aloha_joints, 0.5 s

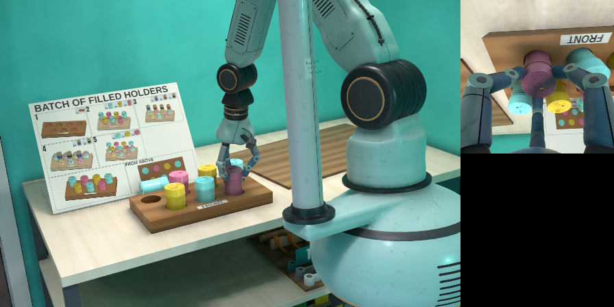R joints -17 26 126 -12 14 -29, 394 119 91, 14 2 -99, 53 84 9, 44, tips 0 -27 146, 27 16 146, -27 16 146. Torso joints 302. Base. Camera -820 696 602, 86 -40 -33, -44 -90 -5
[-0.297, 0.459, 2.207, -0.211, 0.246, -0.512, 0.31, 0.000, -0.027, 0.146, 0.027, 0.016, 0.146, -0.027, 0.016, 0.146, 0.302, 0.000, 0.000, 0.000]

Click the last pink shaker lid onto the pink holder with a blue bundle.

[-0.293, 0.511, 2.102, -0.108, 0.419, -0.619, 0.20, 0.000, -0.011, 0.140, 0.005, 0.005, 0.137, -0.004, 0.005, 0.136, 0.302, 0.000, 0.000, 0.000]
